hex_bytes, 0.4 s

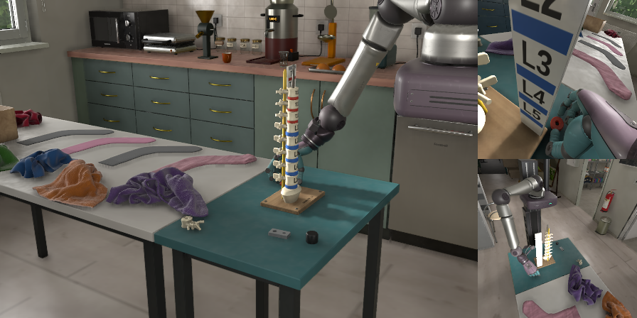R 121 561 1441, -14 93 -34, -93 0 37, 15, tips 17 26 107, 17 68 108, 6 44 75, -10 40 66, -21 39 59. Base. Camera 561, 0 32 95, 100 1 0

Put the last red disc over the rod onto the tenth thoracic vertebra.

7F880380A800800800E027F77EF7F38007DD7F67FE7FF7EE800800800800800800800800800
